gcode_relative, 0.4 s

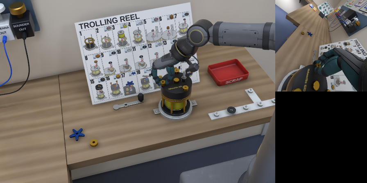R 489 135 965, 1 -2 -100, 42 91 -1, 10, tips 13 28 104, 21 50 105, 4 50 105. Base. Camera -220 350 1658, 70 -13 -70, -23 -97 -6

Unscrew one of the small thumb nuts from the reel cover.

G91 G1 X-0.4 Y0.2 Z-0.6 A0.3 B0.0 C45.1 S0.0
M100 (thumb) -1.0 -0.5 0.2
